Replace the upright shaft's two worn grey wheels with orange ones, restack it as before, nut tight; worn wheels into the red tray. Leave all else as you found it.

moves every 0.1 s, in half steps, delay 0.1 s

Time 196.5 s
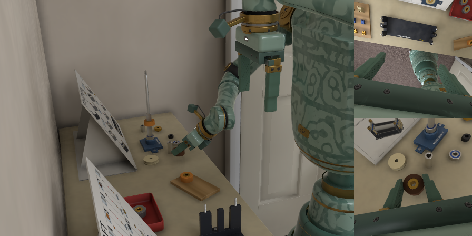C522 R490647568432565534545500589041e549603617 L533565433499600500477499597110e591529393

R473394517501506502500
R468396521e479476506
R465396524502506499500e474474505
R465396524500506500500
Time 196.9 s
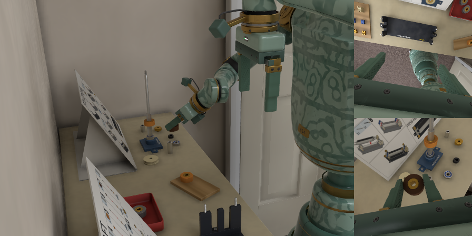C522 R484628571433564536548500588041e545598619 L533566433499600500477499597110e591529393

R465398526501506502500
R464400530501506502500
R464400536502506499500
R464406544502508499500
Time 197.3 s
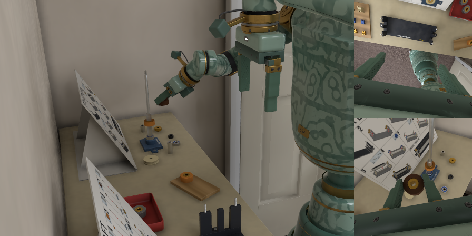C522 R477607577434565539551501586041e540593619 L533565433499600500477499597110e591529393

R462410553501508502500
R461418564501506502500
R463430574500504500500
R470452574500504500500
